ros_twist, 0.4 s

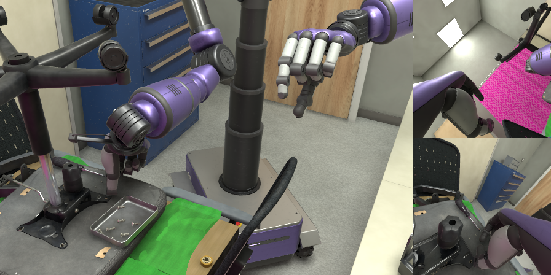R 490 -637 743, -1 -18 -98, -98 19 -3, 0, tips 29 63 196, 34 102 198, 8 76 130, -17 70 116, -37 68 104. L 776 -211 1128, 55 -50 -67, -28 65 -71, 45, tips 27 -33 218, 27 -131 220, 11 -76 130, -17 -70 116, -37 -68 104. Camera 1647 -705 1605, -81 26 -52, 29 96 2

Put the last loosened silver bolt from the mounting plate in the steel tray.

right_twist: {linear: {x: -0.009, y: 0.004, z: 0.000}, angular: {x: -0.01, y: 0.00, z: 0.03}}
right_gripper: {position: 0.000}
right_thumb: {thumb_x: 0.000, thumb_y: 0.000, thumb_z: 0.000}
right_index: {index_x: -0.002, index_y: 0.000, index_z: 0.000}
right_middle: {middle_x: 0.000, middle_y: 0.000, middle_z: 0.000}
right_ring: {ring_x: 0.000, ring_y: 0.000, ring_z: 0.000}
right_little: {little_x: 0.000, little_y: 0.000, little_z: 0.000}
left_twist: {linear: {x: 0.000, y: 0.000, z: 0.000}, angular: {x: 0.00, y: 0.00, z: 0.00}}
left_gripper: {position: 0.045}
left_thumb: {thumb_x: 0.000, thumb_y: 0.000, thumb_z: 0.000}
left_index: {index_x: 0.000, index_y: 0.000, index_z: 0.000}
left_middle: {middle_x: 0.000, middle_y: 0.000, middle_z: 0.000}
left_ring: {ring_x: 0.000, ring_y: 0.000, ring_z: 0.000}
left_little: {little_x: 0.000, little_y: 0.000, little_z: 0.000}
